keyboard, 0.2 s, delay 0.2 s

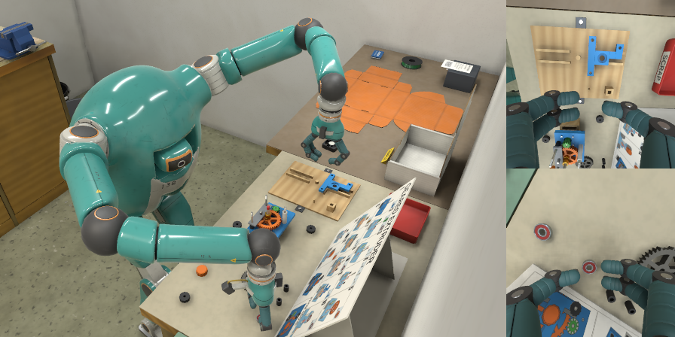R 21 912 581, 0 100 0, -21 0 98, 25, tips 0 -22 130, 12 20 130, -12 21 131. L 204 792 994, 1 100 -2, 85 -1 -52, 26, tips 0 22 130, 12 -21 131, -12 -21 131. Base. Camera 1783, 0 64 77, 100 -1 0

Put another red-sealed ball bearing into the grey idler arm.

L> d10 f1 w8
